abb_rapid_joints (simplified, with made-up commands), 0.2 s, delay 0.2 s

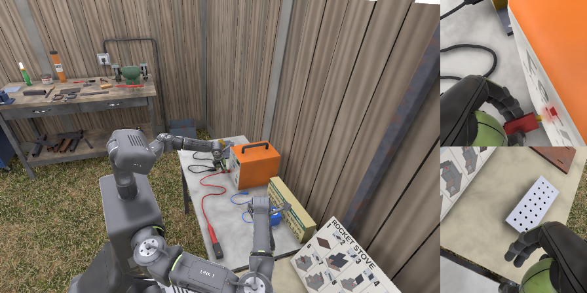R joints 99 54 -92 109 -92 106 -21, 451 -262 192, 17 35 -92, -21 -90 -38, 27, tips 14 25 124, 24 68 126, 6 67 125, -10 40 66, -22 39 59. L joints 81 46 -92 70 67 -71 119, 618 351 58, 24 -40 -88, -15 -91 38, 15, tips 13 -32 124, 24 -62 125, 7 -63 125, -10 -42 56, -22 -42 51. Torso joints 380. Base. Camera 14 -667 1047, 40 73 -56, 88 -47 3
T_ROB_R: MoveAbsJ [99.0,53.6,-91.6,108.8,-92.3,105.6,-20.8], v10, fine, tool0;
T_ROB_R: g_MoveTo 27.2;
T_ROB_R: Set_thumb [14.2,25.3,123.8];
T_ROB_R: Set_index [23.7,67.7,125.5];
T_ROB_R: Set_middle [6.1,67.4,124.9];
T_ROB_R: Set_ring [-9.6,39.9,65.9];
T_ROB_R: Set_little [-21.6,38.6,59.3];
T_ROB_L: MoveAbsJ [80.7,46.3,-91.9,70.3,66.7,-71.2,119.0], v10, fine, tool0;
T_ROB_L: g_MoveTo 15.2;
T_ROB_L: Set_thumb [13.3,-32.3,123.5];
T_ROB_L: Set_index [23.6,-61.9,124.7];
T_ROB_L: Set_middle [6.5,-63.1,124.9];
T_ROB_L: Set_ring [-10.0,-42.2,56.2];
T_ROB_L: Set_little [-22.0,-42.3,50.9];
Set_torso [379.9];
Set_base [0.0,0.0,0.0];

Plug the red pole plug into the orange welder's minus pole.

T_ROB_R: MoveAbsJ [99.1,53.7,-91.6,109.0,-92.3,105.6,-20.7], v10, fine, tool0;
T_ROB_R: g_MoveTo 27.1;
T_ROB_R: Set_thumb [13.7,25.0,123.8];
T_ROB_R: Set_index [23.1,67.9,125.5];
T_ROB_R: Set_middle [5.3,67.6,124.9];
T_ROB_R: Set_ring [-9.6,39.9,65.7];
T_ROB_R: Set_little [-21.3,38.8,59.0];
T_ROB_L: MoveAbsJ [80.7,47.2,-91.7,72.1,66.4,-71.4,119.8], v40, fine, tool0;
T_ROB_L: g_MoveTo 0.4;
T_ROB_L: Set_thumb [18.2,-58.0,113.2];
T_ROB_L: Set_index [21.7,-49.0,120.1];
T_ROB_L: Set_middle [5.2,-50.1,119.2];
T_ROB_L: Set_ring [-10.1,-42.4,56.1];
T_ROB_L: Set_little [-21.7,-42.3,50.7];
Set_base [0.1,0.0,-0.1];
